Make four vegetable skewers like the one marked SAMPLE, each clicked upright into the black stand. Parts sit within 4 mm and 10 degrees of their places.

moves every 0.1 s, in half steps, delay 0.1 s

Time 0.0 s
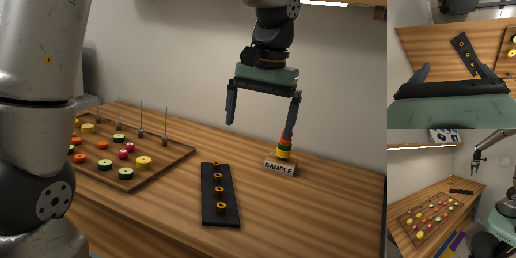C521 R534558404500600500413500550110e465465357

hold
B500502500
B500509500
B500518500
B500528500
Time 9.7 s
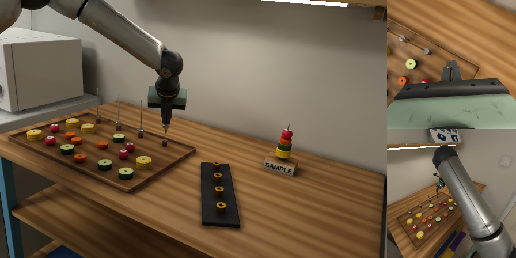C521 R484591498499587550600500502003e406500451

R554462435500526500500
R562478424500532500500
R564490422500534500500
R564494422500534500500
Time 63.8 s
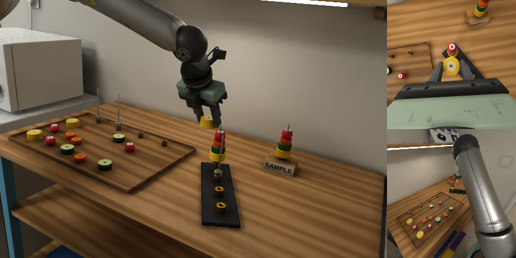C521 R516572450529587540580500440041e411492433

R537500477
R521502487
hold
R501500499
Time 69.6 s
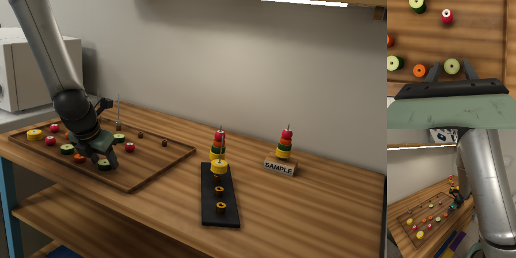C521 R446610455520587546591500459045e393478430

R500504500500500500490
R500504500500500500490
R500504500499500501490
hold
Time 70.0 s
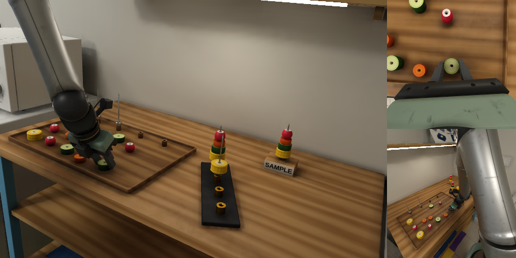C521 R446610455521586546591500459036e394478430

R500504500500500500500
hold
hold
R500488500
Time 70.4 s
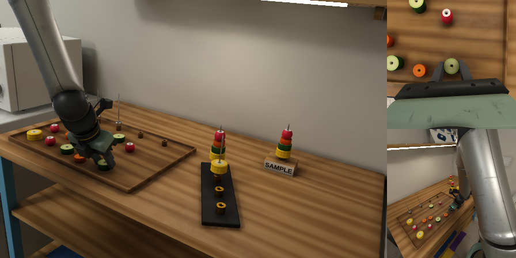C521 R446610455521586546591500459036e394478430

R504470499
R516450499
R531438497500502500500
R555432493500506500500
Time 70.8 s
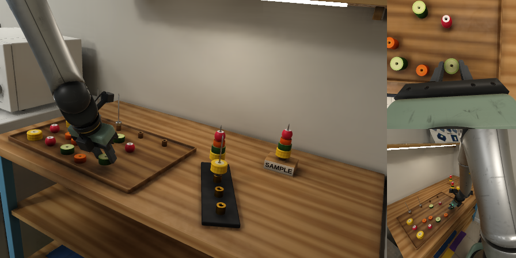C521 R448604455520587546591500459036e390475426

R575434490500508500500
R588444489500508500500
R593452489500510500500
R596456489500510500500
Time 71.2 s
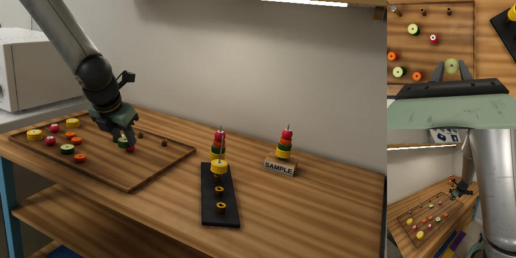C521 R460591453522587545590500455036e387473423

R599456489500510500500
R599458489500512500500
R599462489501512499500
R600466487500510497500
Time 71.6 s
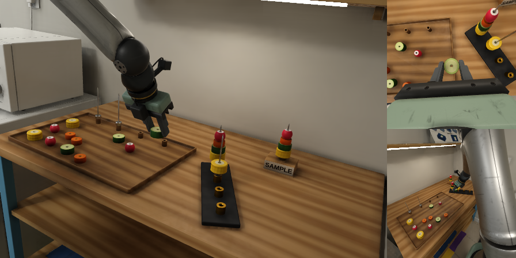C521 R482581450525587543586501449036e395478427

R602470486500508497500
R603478487500508500500
R600484487500506500500
R586492490501504499500
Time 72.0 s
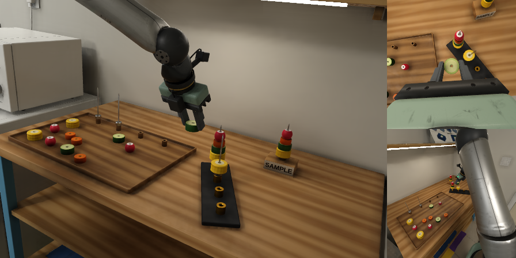C521 R507573447528587540581500442036e407487430

R566496493
R544500496
R525502497
R510500499
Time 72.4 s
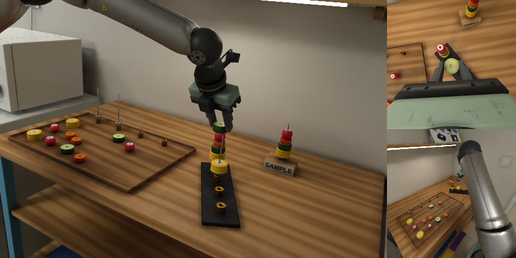C521 R522572445529587540580501440036e418497429

hold
hold
R500504500
R500512500
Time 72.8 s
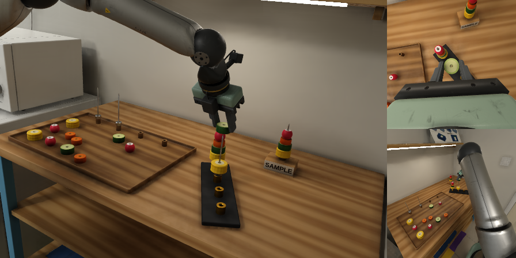C521 R524572445530587540580500440036e419498429

R500522500
R500528500
R500534500
R500538500e508516508
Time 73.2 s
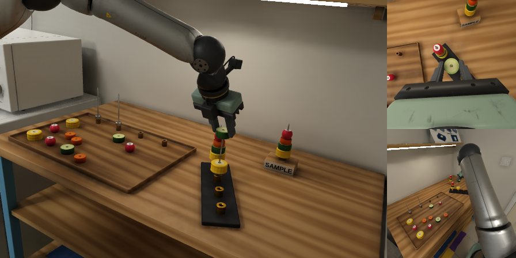C521 R524576445530587540580500440036e420499429

R500540500
R500542500
R500540500
R500540500
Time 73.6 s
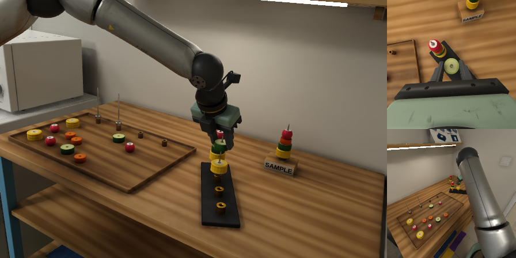C521 R524586445530587540580500440036e422502430

R500536500
R500530500
R500520500
R500510500
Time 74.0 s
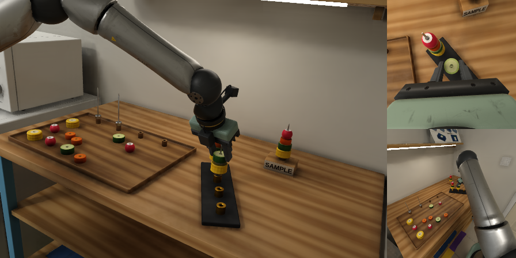C521 R524594445530587540580500440036e424505430

hold
hold
R500502500500500500517
hold
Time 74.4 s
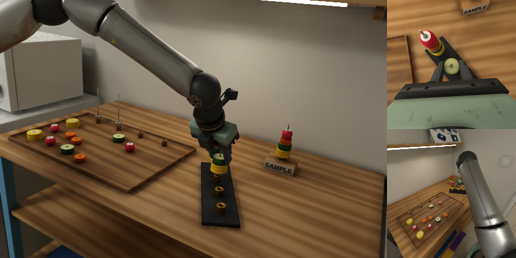C521 R524595445530586540580500440036e425506430

hold
hold
R494496492
R486490480
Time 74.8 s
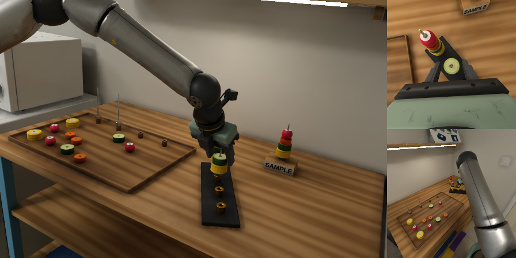C521 R524595445530586540580500440053e425506430

R468484473
R446480469500498500500
R426478480500492500500
R411480501499486501500
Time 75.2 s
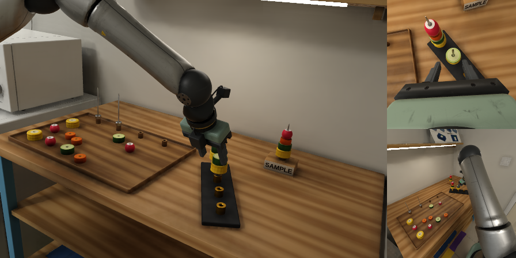C521 R517592440530586541581500441053e420498428

R402488524499480501500
R401494539499478501500
R404496545499476501500
R405498547501474501500e450466504
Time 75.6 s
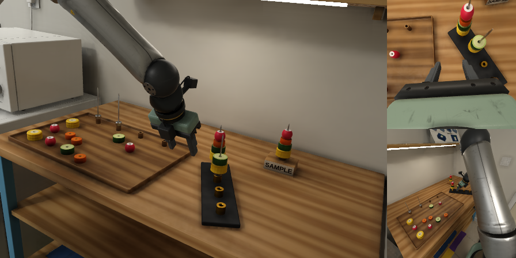C521 R496589443525587544588499452053e408486426

R404500545501474501500e453468501
R402500541499474501500
R401498534499474501500
R400498530500474500500
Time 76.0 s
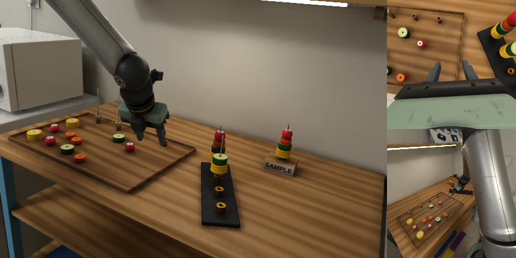C521 R477588452517586547595500467053e397479426

R398500525500474500495
R397500518500476503500
R397500515500478503500
R398502514500478500500
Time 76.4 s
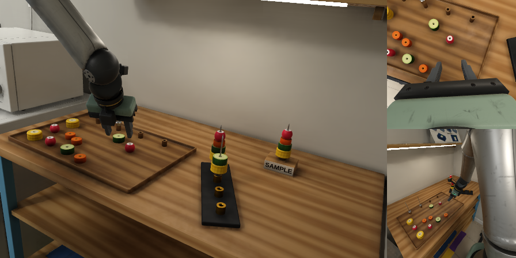C521 R455588458507587549599499486048e386472422

R402514513500484500500
R418530511499492501500
R441540508500496503500
R467542504
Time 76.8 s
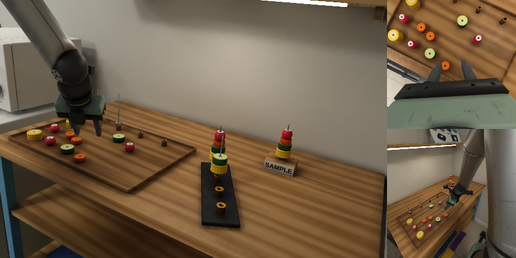C521 R431591461501587550600499500048e378468418

R486536500
R496524501
R500512500
R500506500
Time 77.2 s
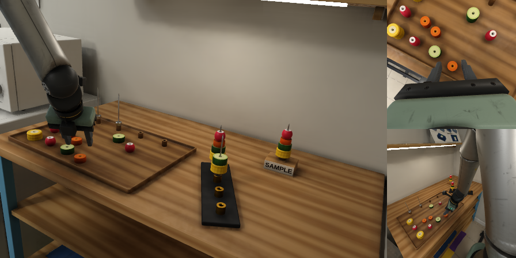C521 R426599462499587550600500501048e382470421

hold
hold
hold
R500518500
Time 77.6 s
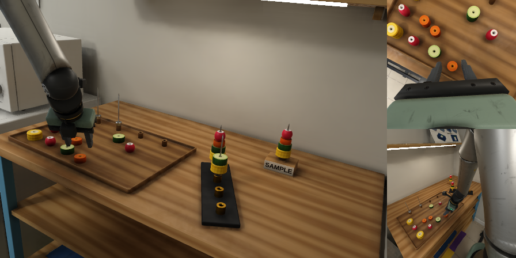C521 R426600462499587550600500501048e383471422

R500538500
R499544501
R499536499
R499524499
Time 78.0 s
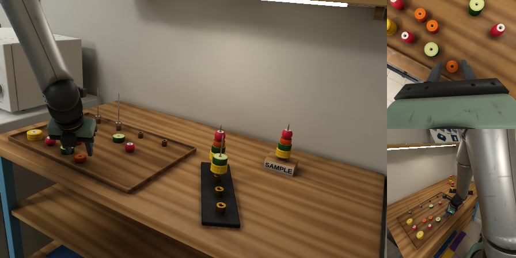C521 R426607462499587550600501501048e388474426

R500514500500500500460
R500506500500500500460
R500504500500500500462
hold
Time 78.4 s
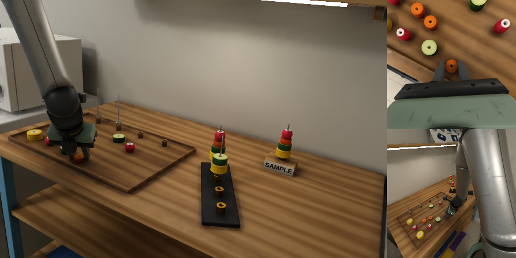C521 R426610462499587550600500501030e391476428

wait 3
R500486500
R503468500
R511448497
R524436496500502500500
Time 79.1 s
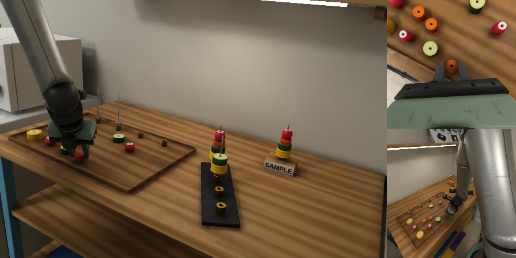C521 R426608462499587550600500501030e388474426

R547430493500510500500
R566430490500516500500
R583442487500518500500
R592454485500520500500
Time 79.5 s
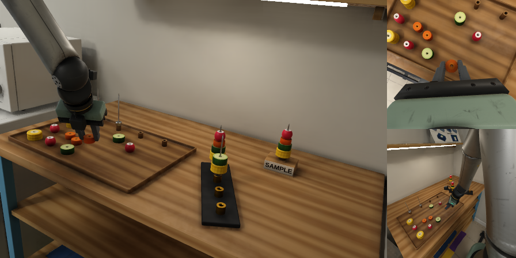C521 R434594461502587550600500496030e380469419

R596464483500522500500
R598470482499524499500
R599472483500526497500
R600474485501526499500
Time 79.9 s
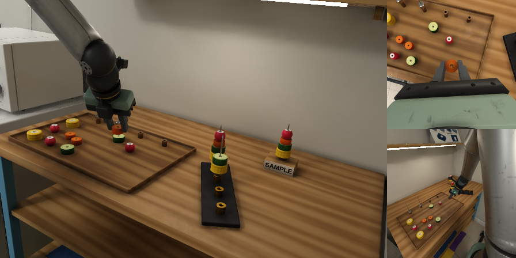C521 R457583457511587548597501478030e384471420

R599474483500524500500
R600476482500524500500
R599476483501524499500
R602478483500524497500
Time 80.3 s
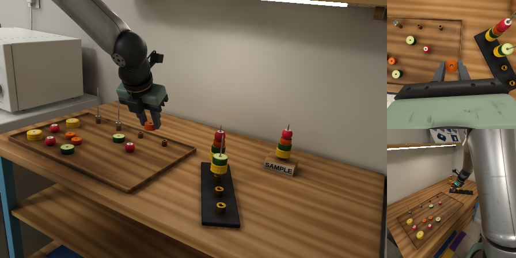C521 R476578453518587546592501462030e393476424

R602482483499522499500
R602486483500520500500
R600490482501516499500
R598492482500512497500
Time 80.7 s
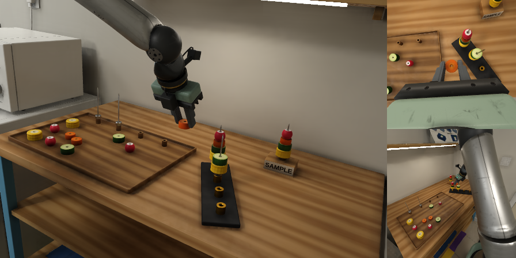C521 R499573450526587542584500446030e404484428

R585496486
R568500489
R544502493501500499500e534534500
R524502496
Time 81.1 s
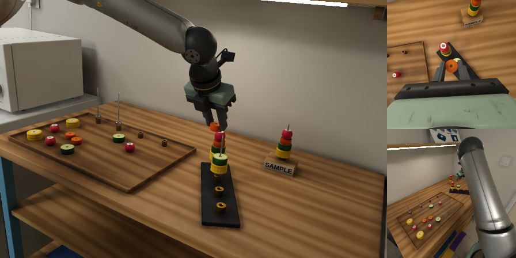C521 R520572446529587540580500440030e417495428

hold
R503500500
hold
hold
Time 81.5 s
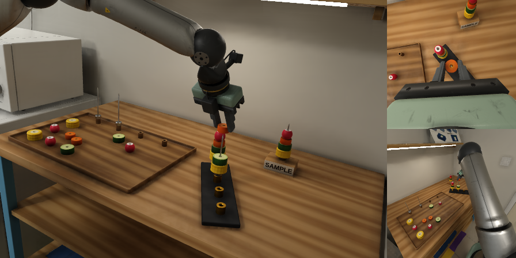C521 R524572445530587540580500441030e419498428

R500506500
R500512500
R500520500
R500526500
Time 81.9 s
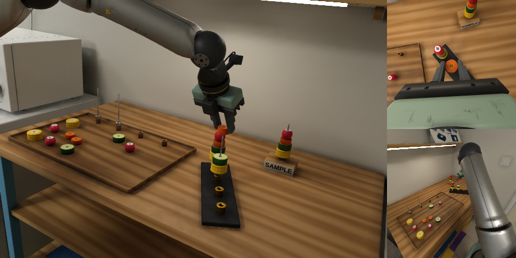C521 R524573445530587540580500441030e420498429

R500534500
R500540500
R500542500
R501540499
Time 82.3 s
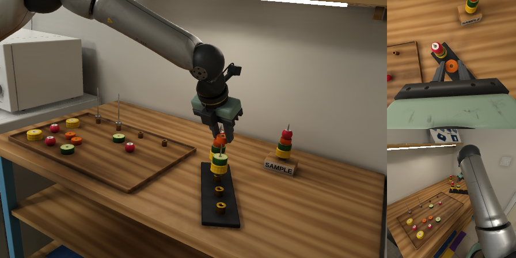C521 R524581445530587540581500441030e421500429

R500536500
R500530500
R500520500
R500510500
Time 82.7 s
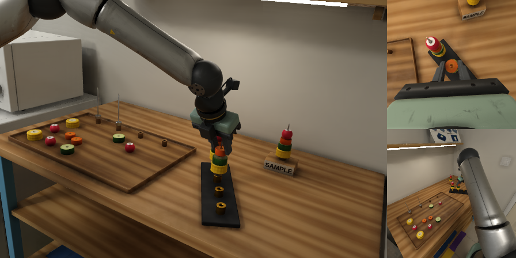C521 R524588445530587540580500441030e423503429

hold
hold
R500502500500500500517
hold
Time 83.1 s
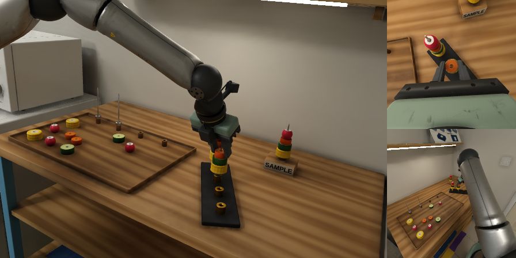C521 R524590445530587540580500441030e424503429

hold
hold
R494496494
R484490482
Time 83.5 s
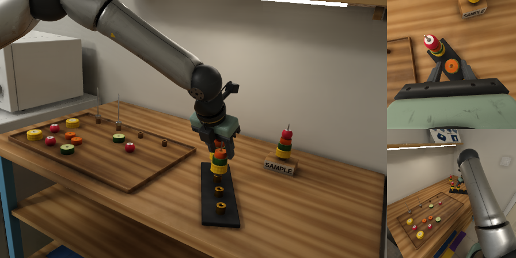C521 R524591445530587540580500441047e424504429

R468484476
R445480479500496500500
R429482503500492500500
R422492538500490500500
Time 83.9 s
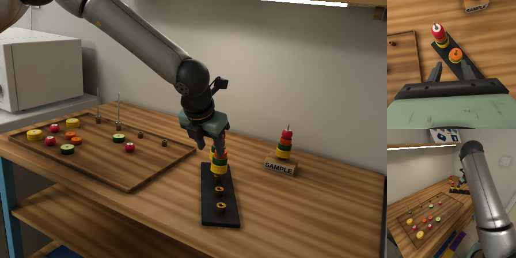C521 R514587441529586541582500442047e419496427

R424502568499486501500
R428508580499484501500
R431510580500482500500
R428512578500482500500
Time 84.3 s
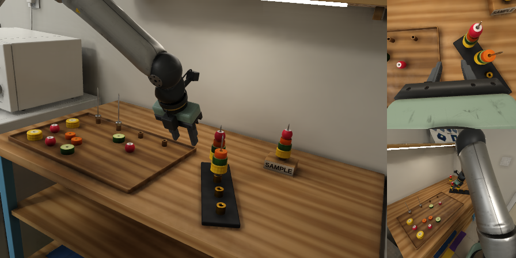C521 R498587456525586544587500451047e408488430

R422510572499482501500e462484521
R416512566500482503500e462482518
R412512559501482501500
R408512552500484500500
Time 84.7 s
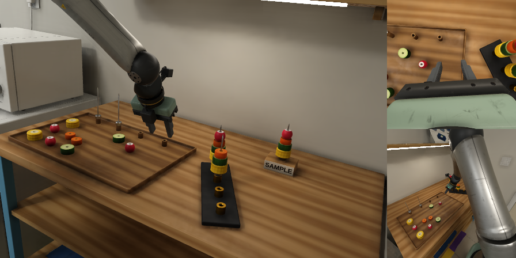C521 R480590471518587547593500464047e400484434

R411514547500488500500
R422518544500492500500
R441524534500494500500
R463532523
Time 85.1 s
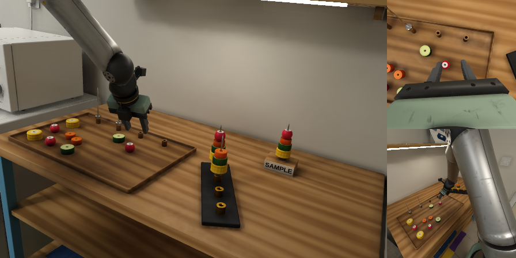C521 R462594481515587548596499472047e392479434

R482532510
R493522504
R499512501
hold
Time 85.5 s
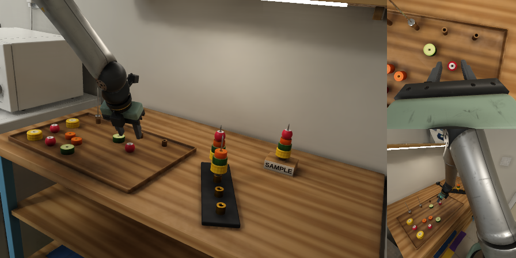C521 R458599484514587548596500472047e393481436

R500502500
hold
hold
R500520500
R500538500
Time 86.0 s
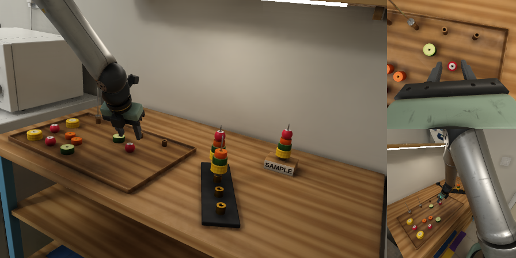C521 R458600484514587548596500472047e393481436

R500542500
R500536500
R500526500
R500514500500500500460
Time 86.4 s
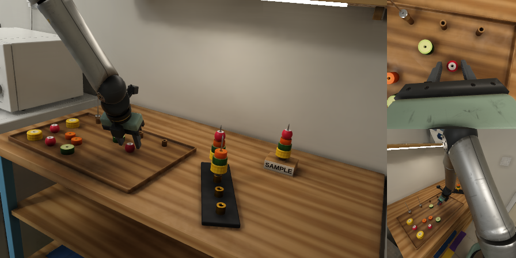C521 R458608484514587548596500472047e398485438

R499506499500500500460
R500502500500500500460
R500502500
hold
